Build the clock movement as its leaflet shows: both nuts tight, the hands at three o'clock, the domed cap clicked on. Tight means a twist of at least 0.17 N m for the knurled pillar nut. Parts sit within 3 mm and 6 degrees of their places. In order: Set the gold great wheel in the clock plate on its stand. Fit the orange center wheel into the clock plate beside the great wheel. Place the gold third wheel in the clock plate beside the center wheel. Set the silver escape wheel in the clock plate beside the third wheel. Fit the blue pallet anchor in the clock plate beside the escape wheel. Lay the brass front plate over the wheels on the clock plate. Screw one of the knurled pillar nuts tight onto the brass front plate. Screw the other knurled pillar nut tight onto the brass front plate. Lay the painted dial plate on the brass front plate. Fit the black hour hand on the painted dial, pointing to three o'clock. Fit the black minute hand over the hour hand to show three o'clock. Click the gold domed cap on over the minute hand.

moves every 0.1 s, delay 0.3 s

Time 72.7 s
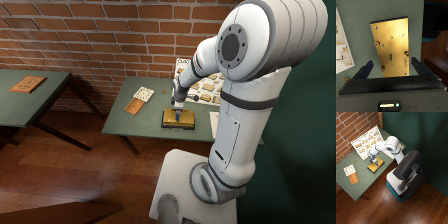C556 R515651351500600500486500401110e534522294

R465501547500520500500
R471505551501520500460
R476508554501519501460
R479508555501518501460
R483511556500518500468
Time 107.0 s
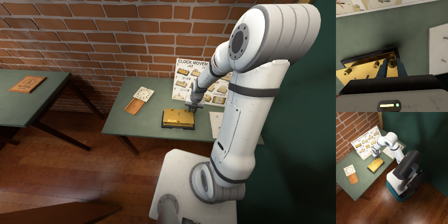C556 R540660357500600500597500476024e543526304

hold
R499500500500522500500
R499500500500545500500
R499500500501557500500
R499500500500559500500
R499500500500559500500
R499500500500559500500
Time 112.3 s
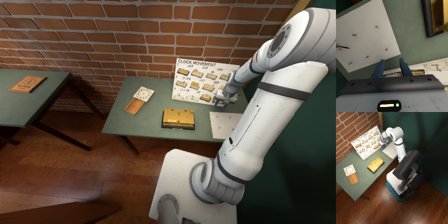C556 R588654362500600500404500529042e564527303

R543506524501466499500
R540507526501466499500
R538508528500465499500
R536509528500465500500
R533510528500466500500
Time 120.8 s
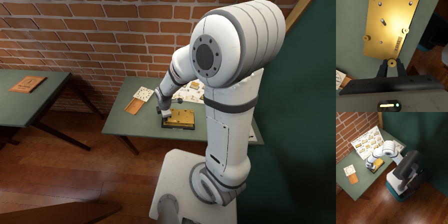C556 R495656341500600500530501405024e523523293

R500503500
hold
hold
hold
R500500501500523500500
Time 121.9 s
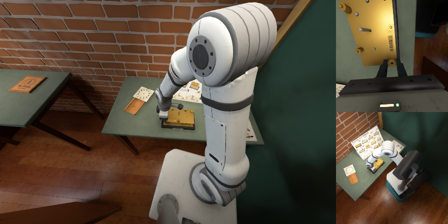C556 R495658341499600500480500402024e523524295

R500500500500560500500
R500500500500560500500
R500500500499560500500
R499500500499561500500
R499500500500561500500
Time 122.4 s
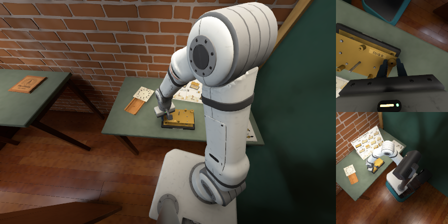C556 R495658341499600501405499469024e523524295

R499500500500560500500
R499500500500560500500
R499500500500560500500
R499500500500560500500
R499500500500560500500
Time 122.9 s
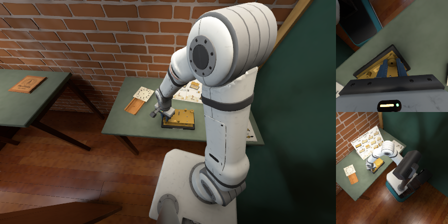C556 R495659341499600500426499567024e523524295

R499500500500561500500
R499500500500561500500
R499500500500557500515
R499500501500537500510
hold
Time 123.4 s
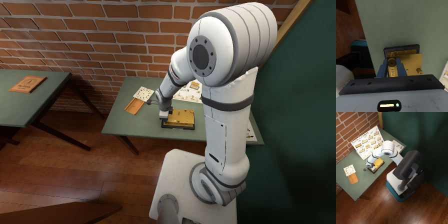C556 R495659341500600500531500595023e522524295

R500500500
R500500499500500500500
hold
hold
hold
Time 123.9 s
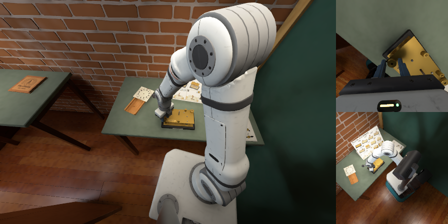C556 R495659341500600500568500573033e522524295

R500500500500476500500
R500500500500451500500
R500500500500438500500
R500500500500437500500
R500500500500437501500
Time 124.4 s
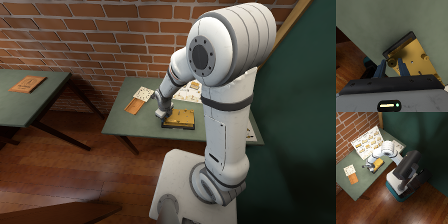C556 R495659341500600500552500585033e522524295

R500500500500437501500
R500499500500437500500
R500499500500437500500
R500500500500437500500
R500500500500437500500
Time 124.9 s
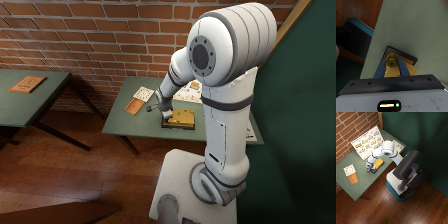C556 R495659341499600501448499585033e523524295

R500500500500437500500
R500500500500437500500
R501500500500437500500
R500500500500437500500
R500500500500437500500
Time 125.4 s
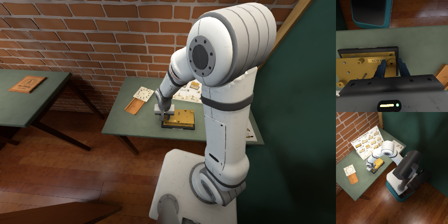C556 R495659341499600500400499493033e523524295

R500500500500437500500
R500500500500437500500
R500499500500437501500
R500499500500437501500
R500500500501437500500
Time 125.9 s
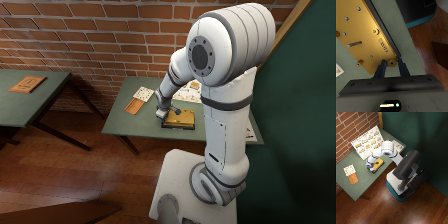C556 R495659341500600500461500408033e522524295

R500500500501437500500
R500500500500437500500
R500500500500437500500
R500500500500437500500
R500500500500437500500
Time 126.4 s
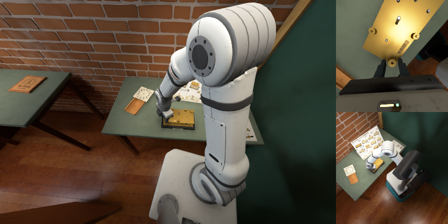C556 R495659341499600500564501423033e522524295

R500499500500441501485
R500500500500462501500
R500500500500484500500
hold
hold
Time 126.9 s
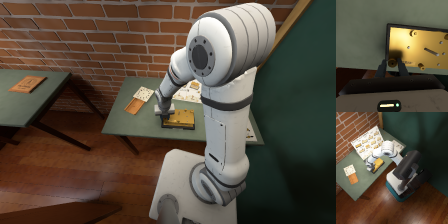C556 R495659341499600500598501521024e522524295

R499500500500501500493
hold
R499500500500500501504
hold
hold
R499500500500501500500
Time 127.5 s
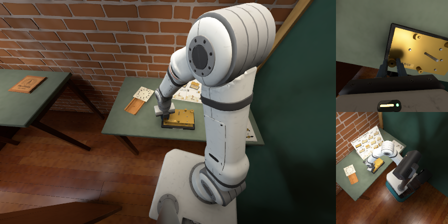C556 R495659341500600500597500524024e522524295

hold
hold
R499500500500525500500
R499500500500549500500
R499500500500562500500
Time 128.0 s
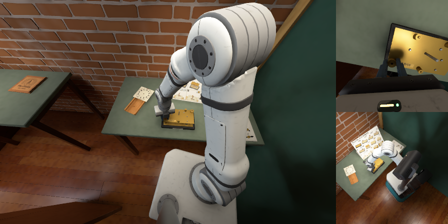C556 R495659341500600500597500524024e522524295

R499500500500563500500
R499500500500564500500
R499500500500565500500
R499500500500565500500
R499500500500564500500
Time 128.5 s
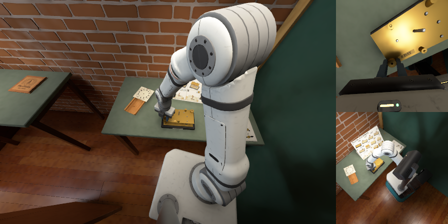C556 R495659341499600500582501443024e522524295

R499500500500564500500
R499500500500564500500
R499500500500564500500
R499500500499563500500
R499500500499563500500
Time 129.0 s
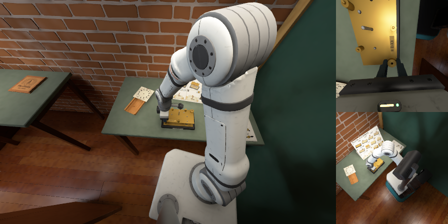C556 R495659341499600501485501401024e523524295

R499500500500563500500
R499500500500563500500
R499500500500563500500
R499500500500563500500
R499500500500563500500
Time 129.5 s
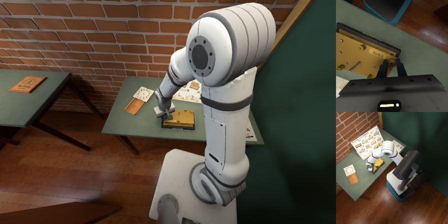C556 R495659341500600500405500468023e522524295

R499500500500564500500
R499500500500564500500
R499500500500563500500
R499500500500563500500
R499500500500563500500
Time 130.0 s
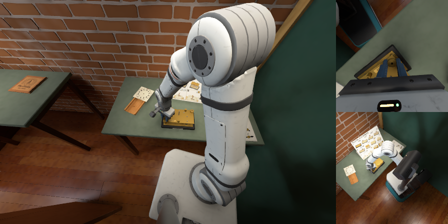C556 R495659341500600500437500578023e522524295

R499500500500563500500
R499500500500563500500
R499500500500559500514
R499500500500539500510
hold
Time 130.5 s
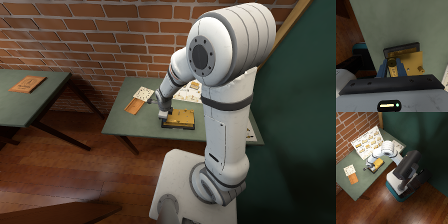C556 R495659341499600500530500596023e522524295

R499500500500503500500
hold
hold
R500500500500475500500
R500500500500451500500
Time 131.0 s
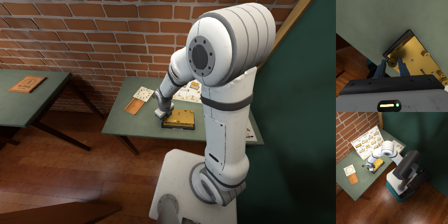C556 R495659341499600500569500572033e522524295

R500500500500438500500
R500500500500437500500
R501500500500437500500
R501500500500437500500
R500500500500437500500
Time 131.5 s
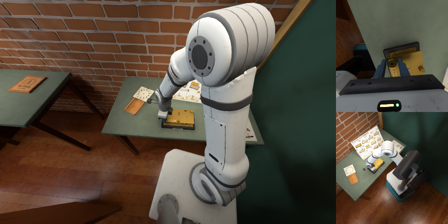C556 R495659341500600500511500599033e522524295

R500500500500437500500
R500500500500437500500
R500500500500437500500
R500499500500437500500
R500499500500437500500
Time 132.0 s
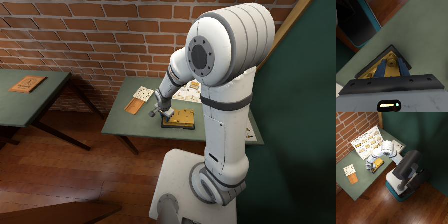C556 R495659341500600501417499555033e522524295

R500500500500437500500
R500500500500437500500
R500500500500437500500
R500500500500437500500
R500500500500437500500
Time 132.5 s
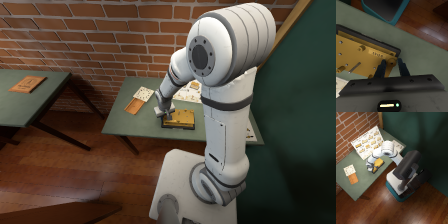C556 R495659341499600501413500451033e522524295

R500500500500437500500
R500500500500437500500
R500500500500437500500
R500500500500437500500
R500499500500437500500
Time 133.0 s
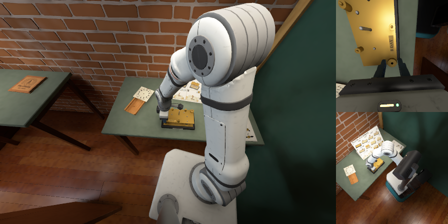C556 R495659341499600500504500400033e522524295

R500499500500437500500
R500500500500437501500
R500500500500437501500
R501500500500442501485
R500500500501462500500
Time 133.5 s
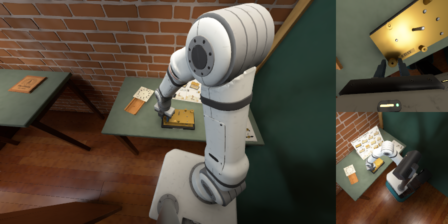C556 R495659341500600500591500458033e522524295

R500500500501484500500
hold
hold
R500500500500500500493
R500500500500500500504
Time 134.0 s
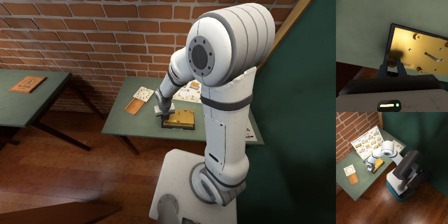C556 R495659341500600501597500524024e522524295

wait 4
R499500500500525500500
R499500500500549500500
R499500500500562500500
R499500500500563500500
R499500500500564500500
R499500500500564500500
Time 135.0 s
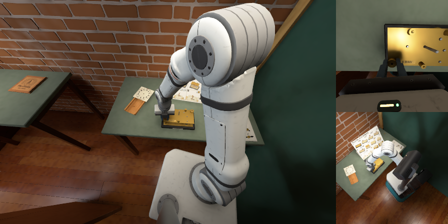C556 R495659341500600501600500492023e522524295

R499500500500563500500
R499500500500563500500
R499500500500564500500
R499500500500564500500
R499500500500563500500
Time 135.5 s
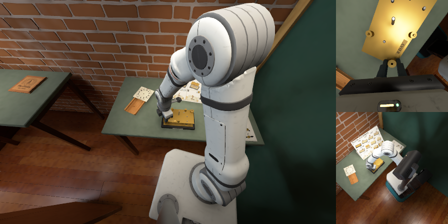C556 R495659341500600500539500408023e522524295

R499500501500563500500
R499500501500564500500
R499500501500564500500
R499500501500564500500
R499500501500563500500
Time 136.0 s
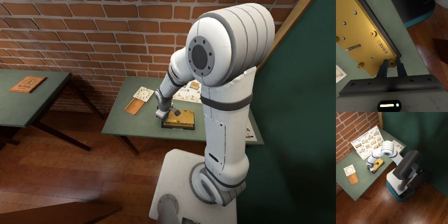C556 R495659341500600500428500431023e522524295

R499500501501563500500
R499500501501564500500
R499500501500564500500
R500500501500563500500
R500500501500563500500
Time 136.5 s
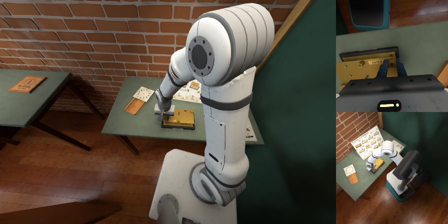C556 R495659341499600500402500522023e522524295

R500500501500563500500
R500500501500563500500
R500500501500563500500
R500500500500563500500
R500500500500559500515
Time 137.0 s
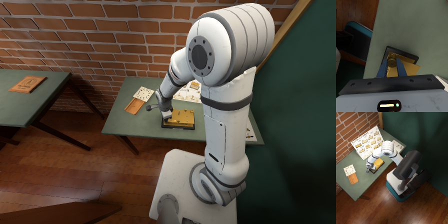C556 R495659341499600500476500597023e522524295

R500500500500539500510
hold
hold
hold
hold
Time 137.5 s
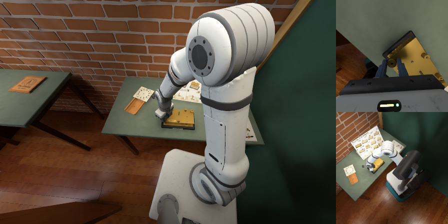C556 R495659341499600501567500574032e522524295

hold
hold
R500500500500476500500
R500500500500452500500
R500500500500438500500
R500500500500437500500
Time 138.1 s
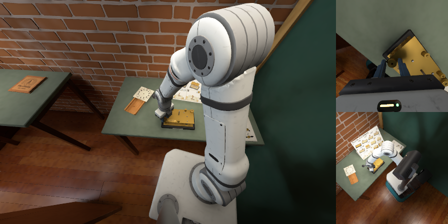C556 R495659341499600501567500574033e522524295

R500500500500437500500
R500500500500437500500
R500500500500437500500
R500500500500437500500
R500499500500437500500
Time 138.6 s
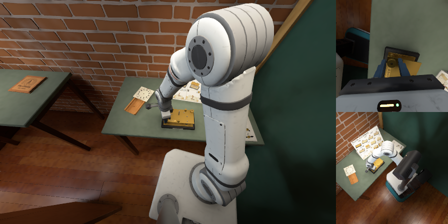C556 R495659341499600500468499595033e522524295

R500499500500437500500
R500500500500437500500
R500500500500437500500
R500500500500437500500
R500500500500437500500
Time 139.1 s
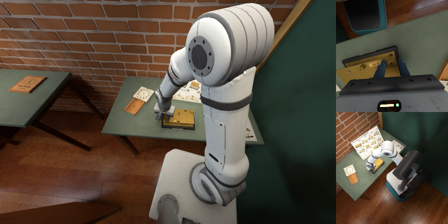C556 R495659341500600500401499515033e522524295

R500500500500438500500
R500500500500438500500
R500499500500437500500
R500500500500437500500
R500500500500437500500
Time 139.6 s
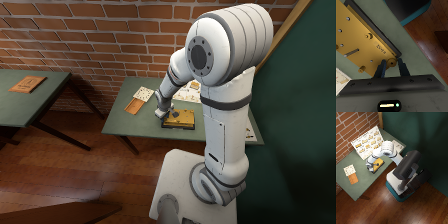C556 R495659341500600500441500419033e522524295

R500500500500437500500
R500500500500437501500
R500500500500437501500
R501500500500437500500
R500499499501437500500
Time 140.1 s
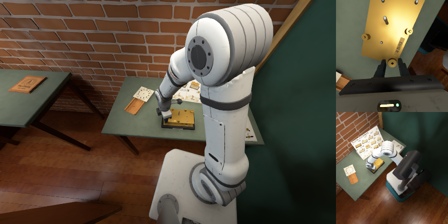C556 R495659341500600500545500411033e522524295

R500499499500437500500
R500500500500441500485
R500500501500462500500
R500500500500484501500
hold
